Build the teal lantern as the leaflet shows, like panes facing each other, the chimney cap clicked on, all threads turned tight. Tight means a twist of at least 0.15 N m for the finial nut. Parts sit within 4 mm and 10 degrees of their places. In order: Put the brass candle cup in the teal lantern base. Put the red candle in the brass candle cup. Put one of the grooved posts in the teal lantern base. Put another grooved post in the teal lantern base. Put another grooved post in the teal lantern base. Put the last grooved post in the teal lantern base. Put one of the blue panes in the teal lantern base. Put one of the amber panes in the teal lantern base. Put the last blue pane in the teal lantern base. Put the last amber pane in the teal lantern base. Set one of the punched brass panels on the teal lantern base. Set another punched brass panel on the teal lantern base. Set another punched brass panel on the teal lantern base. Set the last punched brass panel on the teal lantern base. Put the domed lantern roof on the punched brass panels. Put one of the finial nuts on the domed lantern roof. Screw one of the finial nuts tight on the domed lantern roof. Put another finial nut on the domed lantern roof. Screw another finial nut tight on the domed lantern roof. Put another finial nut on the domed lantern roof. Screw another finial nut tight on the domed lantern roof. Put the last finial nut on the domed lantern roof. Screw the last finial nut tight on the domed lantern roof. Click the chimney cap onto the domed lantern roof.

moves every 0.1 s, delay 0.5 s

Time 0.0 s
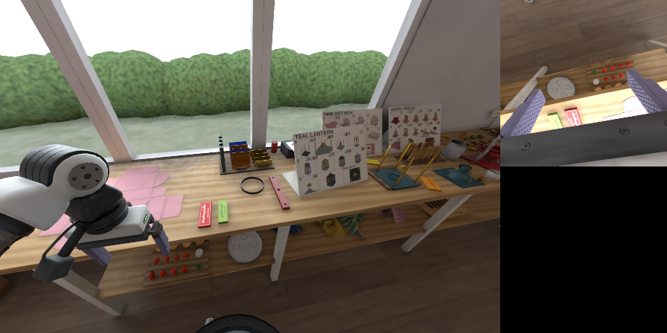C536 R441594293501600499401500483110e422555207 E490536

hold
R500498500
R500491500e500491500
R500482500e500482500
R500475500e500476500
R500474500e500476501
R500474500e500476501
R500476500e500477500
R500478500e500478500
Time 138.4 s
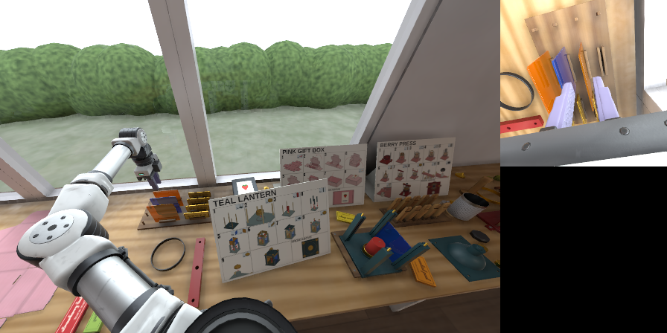C539 R403630374501600499488501599026e420574286 E493539

R502520500
R500512500
R499504500
hold
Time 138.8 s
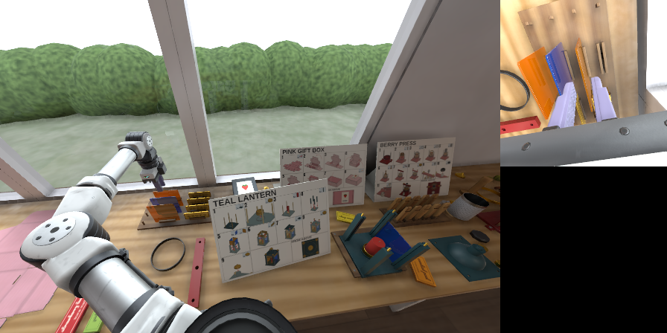C539 R406635375501600499488501599022e420576286 E493539

R500500500500501500478
hold
hold
hold
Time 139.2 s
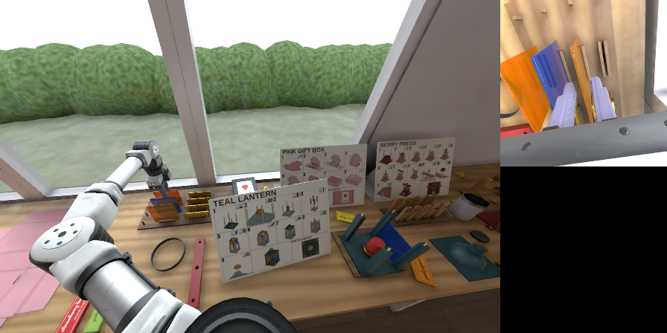C539 R408643375501600499488501599022e420580286 E493539

hold
hold
hold
hold
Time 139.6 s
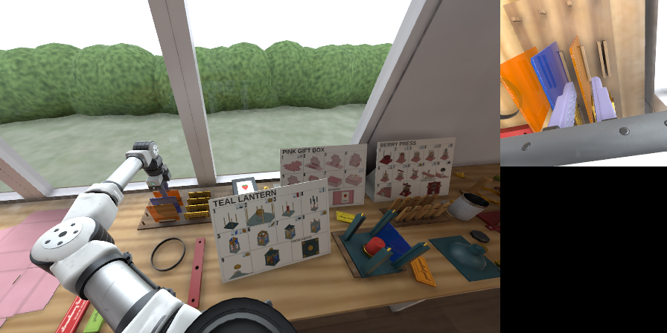C539 R408644375501600499489501599022e420580286 E493539

R500488500
R500474500
R500457499
R501448499
R501442500
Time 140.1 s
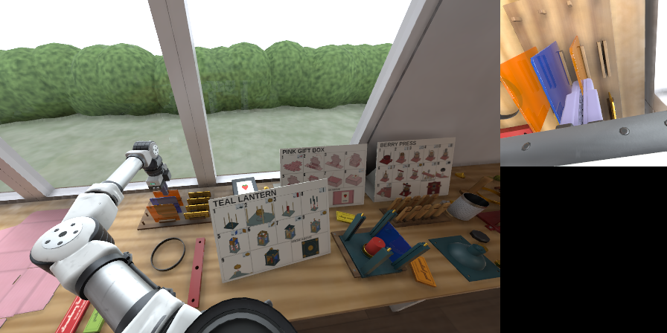C539 R408643375501600499489501599002e420580286 E493539

R501442500
R501442500
R502442500
R507443499e510476505
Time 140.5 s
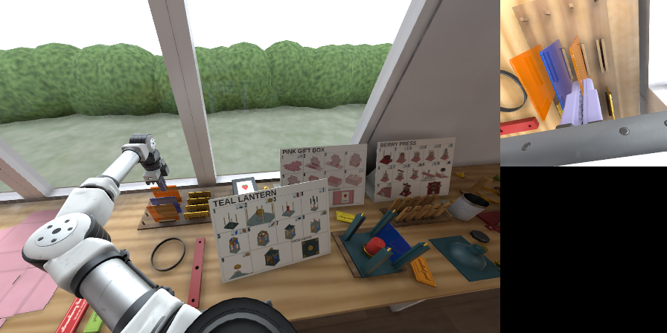C539 R408631375501600499489501599002e420572286 E493539

R515446497500501500500
R528455494500510500500
R541465491500521500500
R550478489500525500500
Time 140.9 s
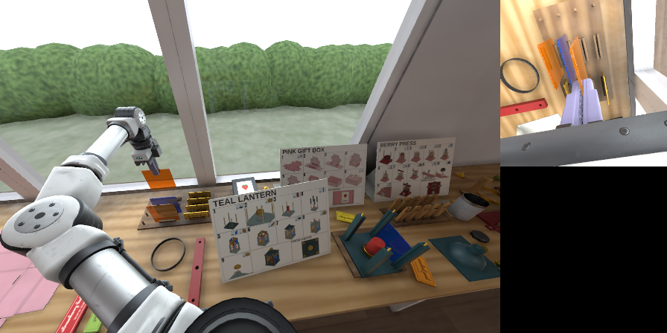C539 R408607375501600499489501599002e423560288 E493539

R554487489499525499500
R556493489499525499500
R557494489499525499500
R558493488500525499500
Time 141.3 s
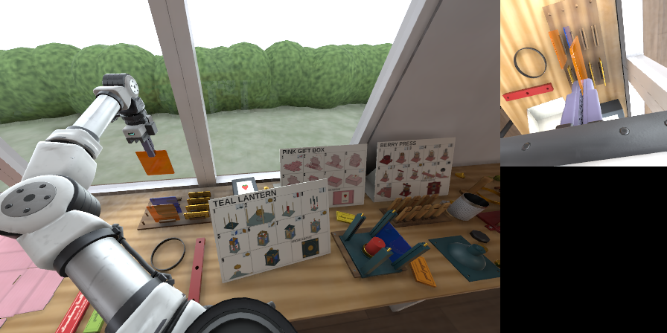C539 R416586373501600499498501600002e426552287 E493539

R558493488500525499500
R558493488500525500500
R558494488499525500500
R557494488499525499500e510500517
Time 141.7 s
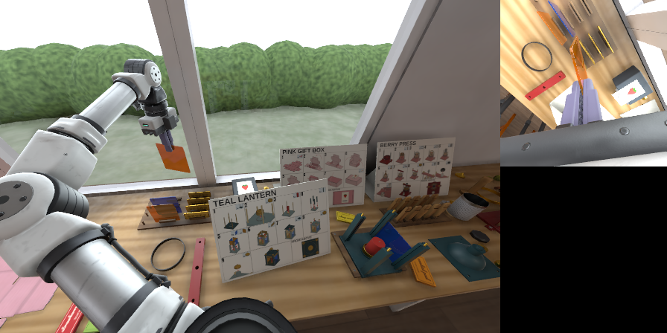C539 R439581368500600499534501594002e426549285 E493539

R557493488499525499500e512501519
R557494489500525499500
R558495488500525499500
R557496488500525499500
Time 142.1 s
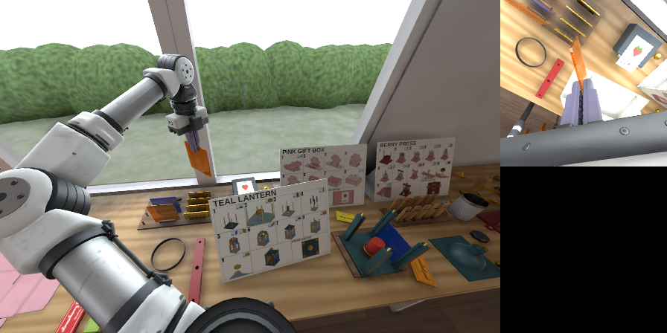C539 R460578364500600499562501579002e427548286 E493539

R557497488500524500500
R557498489500524500500
R558499488500525500500
R557500488500525499500e530501528
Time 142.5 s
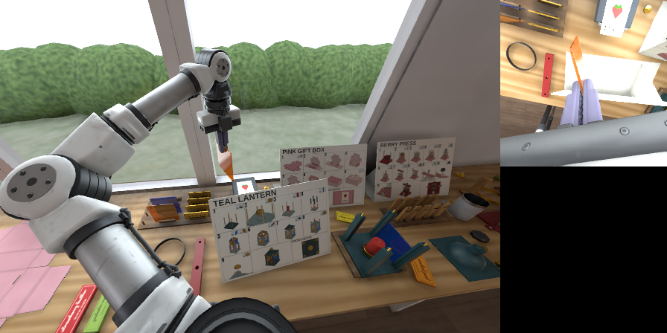C539 R486575359500600498588501548002e434547296 E493539

R557500488500524499500e533502528
R557500488499524499500
R557500488500525500500
R557499488500525500500
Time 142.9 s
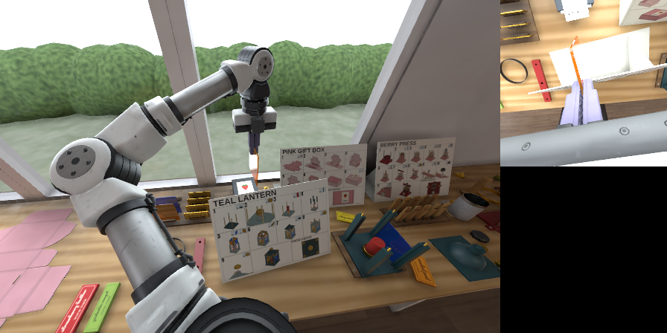C539 R510574354499600498599501514002e444545306 E493539

R557500488500524499500
R557500488500524499500
R556500488500524499500
R557501488500525499500
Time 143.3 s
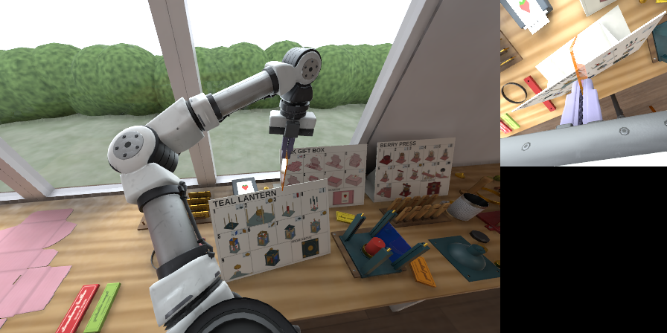C539 R534574349499600497598500478002e459545317 E493539

R557503488501525499500e552505511
R556505488501525500500e552506508
R556508489501524500500e552507505
R556511489500524499500
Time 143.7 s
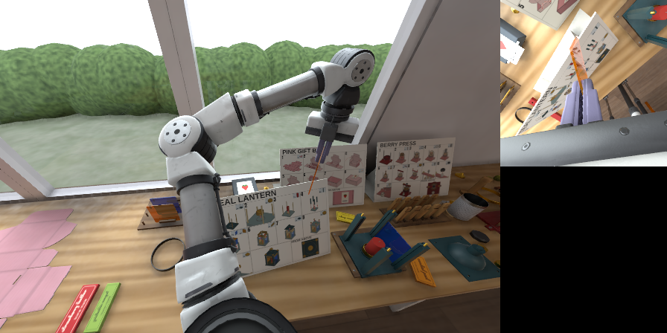C539 R555574345499600498586500449002e474545324 E493539

R555514489500525499500
R552516489501524499500
R549516490501522499500
R539513492500518499500
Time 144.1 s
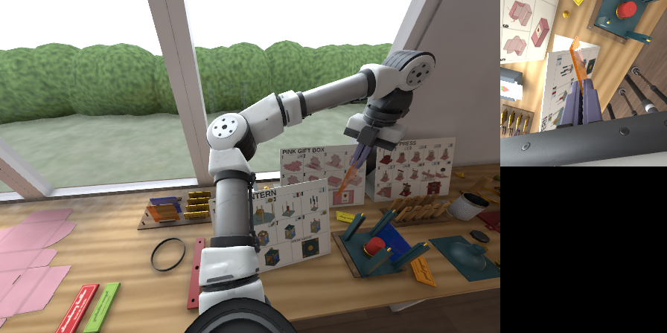C539 R581575340498600498559500419002e501546329 E493539

R527510495500513499500
R514505498
hold
R500499500500500500500
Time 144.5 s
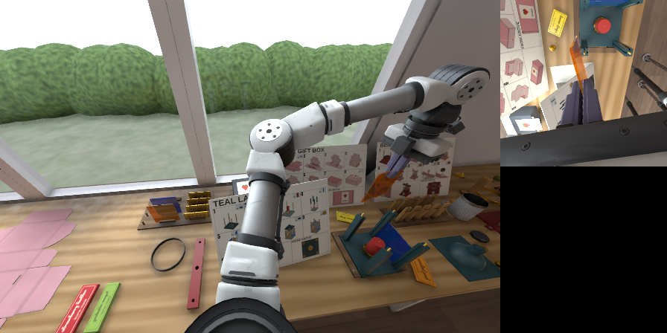C539 R604582335498600499527500404002e522550327 E493539

hold
B499500500
B490500500
B475500500
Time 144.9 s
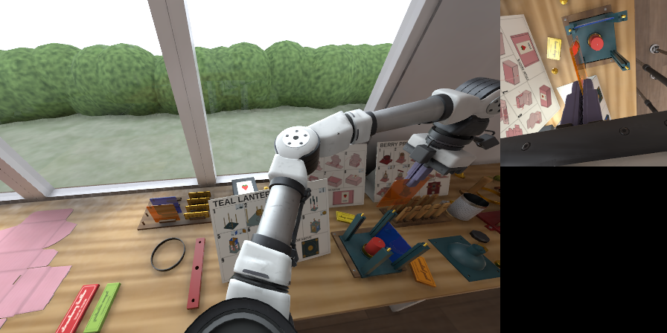C539 R614585333499600499512499401002e528552326 E493539

R500499498 B460500500
B451500500
R500499499501500500500 B451499500
B459499500
B475500500
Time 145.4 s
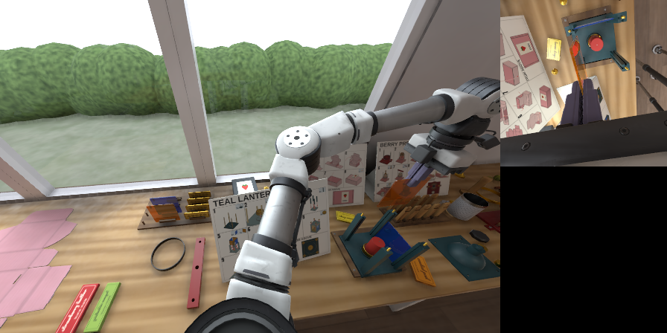C539 R614585333499600499512499401002e529552323 E493539

hold
hold
hold
hold
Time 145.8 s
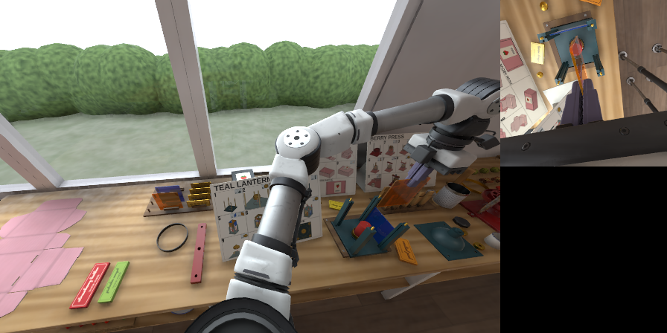C539 R614585334499600500512500401002e529552325 E493539

hold
R500499499
hold
hold
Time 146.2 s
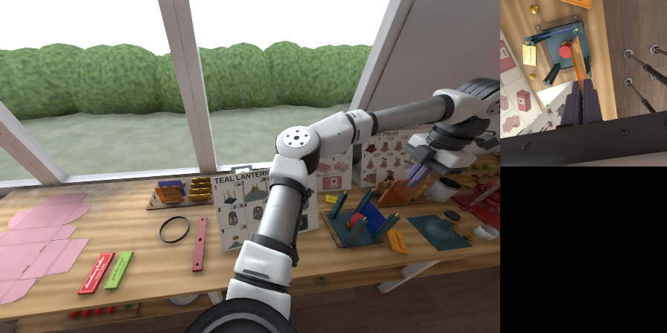C539 R614585334499600500512500401002e529552326 E493539

hold
R500506500
R500514500
R500522500
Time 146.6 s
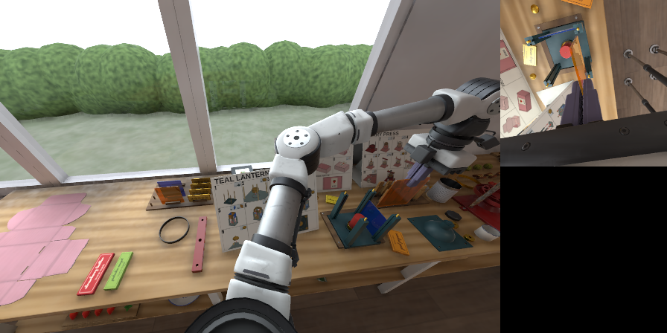C539 R614585334499600500512500401002e528552326 E493539

R500523499
R500521499
R500515500
R500508500
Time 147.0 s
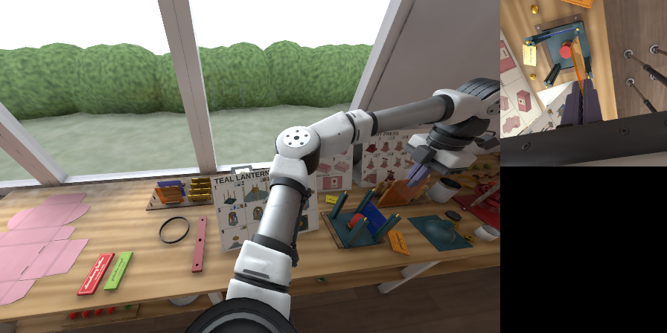C539 R614587334499600500512500401002e528553327 E493539

hold
hold
hold
R501504500
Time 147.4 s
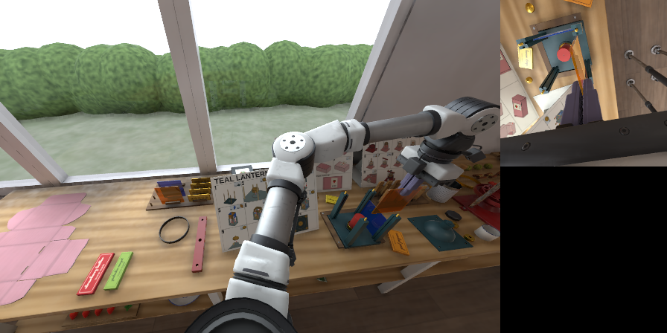C539 R614595333499600499512500401002e527556328 E493539

R501509501
R501511500
R500509500
R500505500
hold
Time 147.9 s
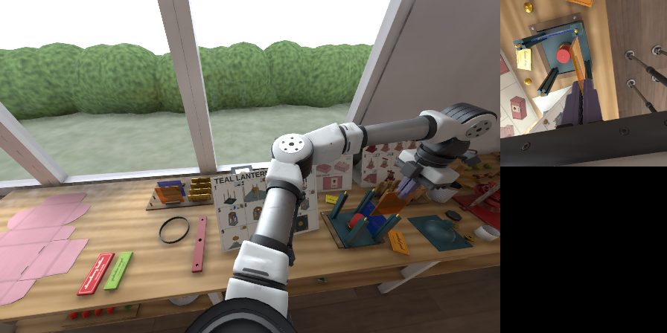C539 R614597333499600499512500401002e527558328 E493539

R500500500
hold
R500501500
R500503500
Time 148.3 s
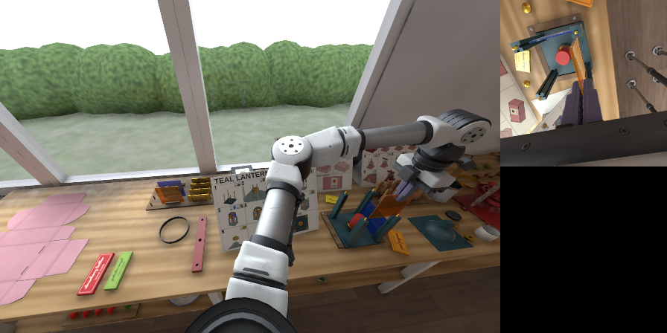C539 R614601333499600499512500401002e526560329 E493539

R500505500
R500505500
R500505500
R500503500
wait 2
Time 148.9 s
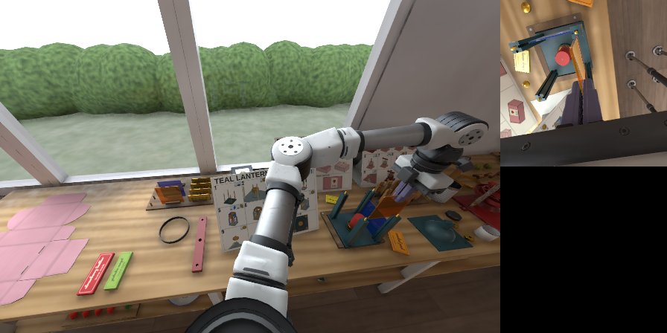C539 R614602333499600499512500401002e526560329 E493539

R500508500
R500518500
R500530501
R500538501
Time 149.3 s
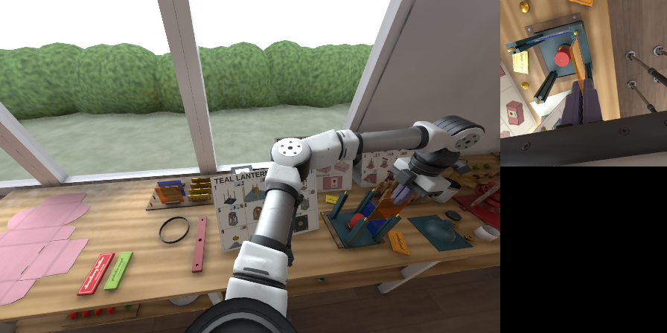C539 R614604333499600499512499401002e526561329 E493539

R500544501
R500546501
R500546501
R500543501
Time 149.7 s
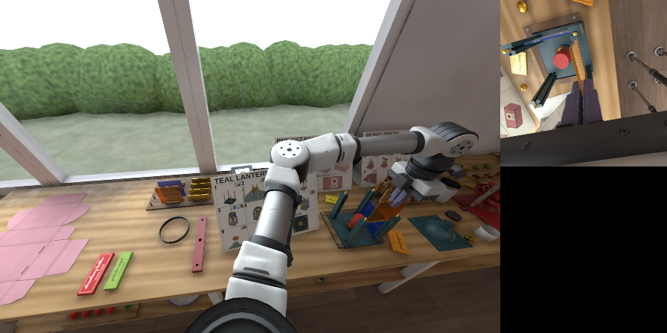C539 R614611333499600499512500401002e526564330 E493539

R500533501
R500523501
R500516501
R500512501
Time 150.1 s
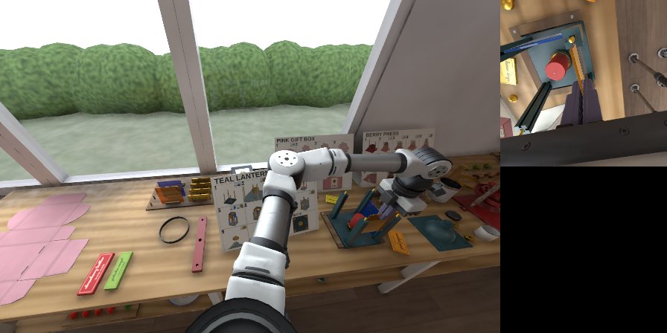C539 R614630333499600499512499401002e525573332 E493539

R500506501
hold
hold
R500501501500499500516
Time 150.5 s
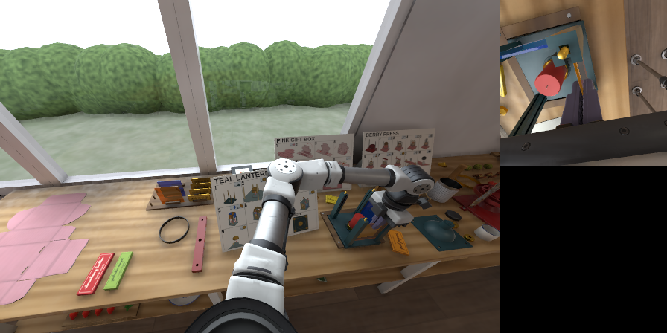C539 R614640333499600499512499401002e525578332 E493539

hold
hold
hold
hold
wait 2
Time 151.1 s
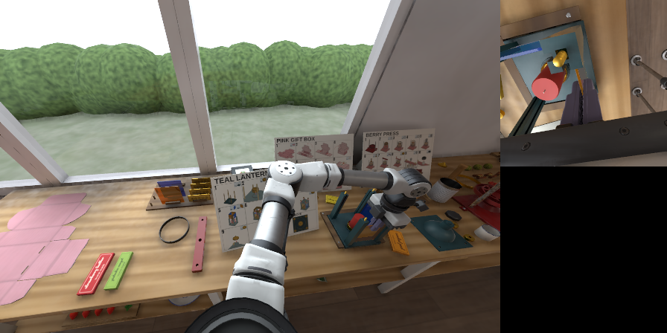C539 R614643333499600499512499401002e525580332 E493539

hold
hold
R500488500
R500474500
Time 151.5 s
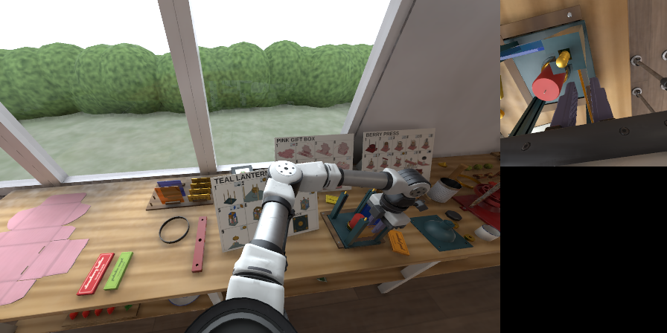C539 R614643333499600499513499401018e525580332 E493539

R499458500
R498450500500500500511e498479499
R487449503500495500500
R474455506500489501500
R459469511500483501500
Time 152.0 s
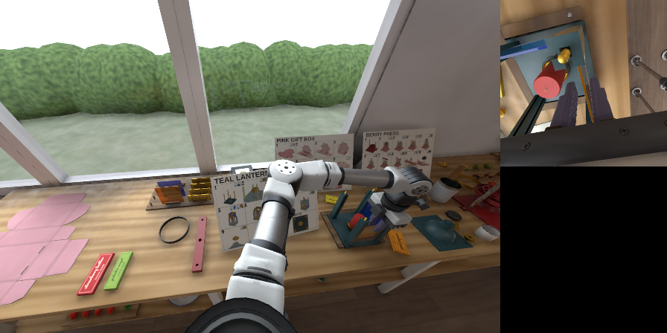C539 R614638333499600499513499401018e525577332 E493539

R450481513500480500500
R446487515500478500500
R445488515500477500500
R444488514499477501500
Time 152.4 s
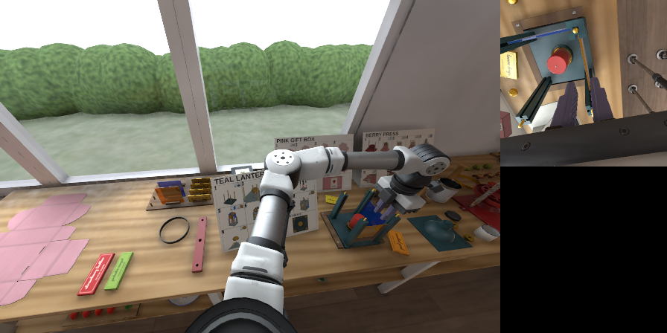C539 R610621334499600499518500402022e523571332 E493539

R444488514499477501500
R445488515500477500500
R445488515500477500500
R444488515500477501500e454497486
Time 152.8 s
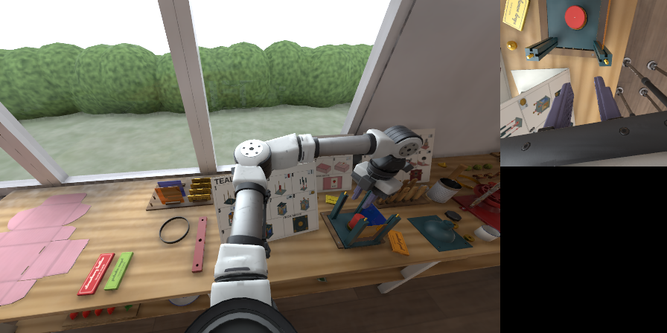C539 R587611340500600500549500413029e499564334 E493539

R445488515500477501500e455496483
R445489515499477500500e457495481
R445488515499477500500e459494479
R444489514500477501500e461495477
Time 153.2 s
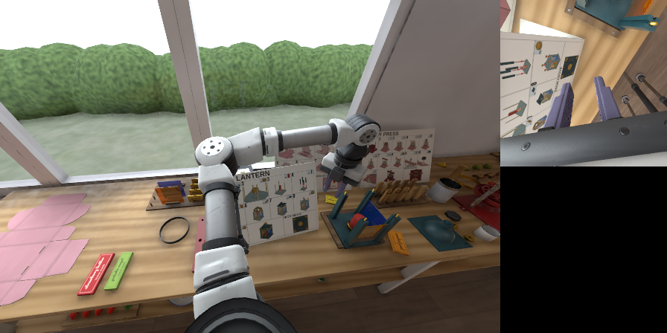C539 R564606346500600500575500434029e477560330 E493539

R444491514500477501500e464496476
R444493515500477500500e465498475
R444495515500477500500
R444498515500477500500
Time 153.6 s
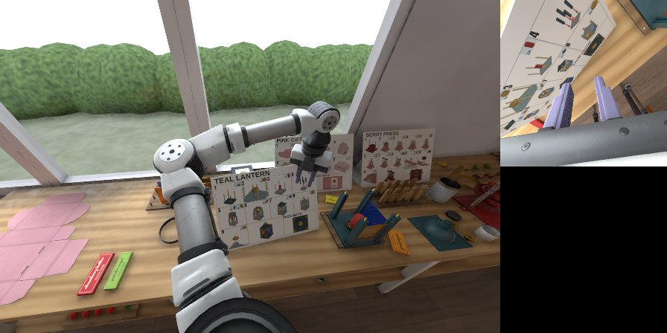C539 R544601351500600499591500458029e463559324 E493539

R443499515500478501500
R443500515501478501500
R444500515501477500500
R444500515501477500500
